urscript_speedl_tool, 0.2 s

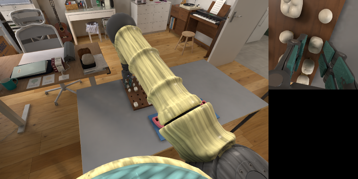R -59 760 826, 0 100 0, -95 0 -33, 37. Base. Head -30 45. Camera 810, 0 71 71, 100 0 0

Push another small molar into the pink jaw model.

speedl(in_tool([-0.001, -0.001, 0.007, 0.00, 0.00, 0.00]), a=5)
rq_move(172)
set_base([0.000, 0.000, 0.00])
set_head([0.00, 0.00])
